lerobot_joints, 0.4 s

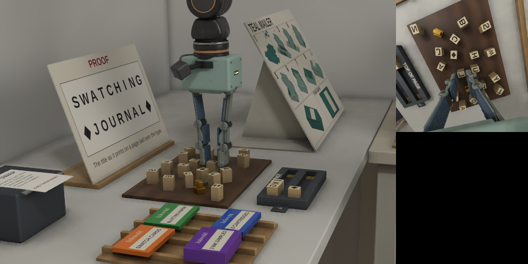R joints -17 38 -5 100 5 43 97, 523 118 43, -1 0 -100, 100 5 -1, 22. Torso joints 317. Camera -37 1144 377, 49 -84 -24, -87 -49 -3
{"j1.pos": -17.4, "j2.pos": 37.5, "j3.pos": -5.5, "j4.pos": 99.9, "j5.pos": 5.2, "j6.pos": 43.2, "j7.pos": 96.5, "grip.pos": 16, "t1.pos": 316.8}

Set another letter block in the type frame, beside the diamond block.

{"j1.pos": -17.4, "j2.pos": 37.6, "j3.pos": -5.5, "j4.pos": 99.8, "j5.pos": 5.2, "j6.pos": 43.3, "j7.pos": 96.5, "grip.pos": 8, "t1.pos": 316.8}
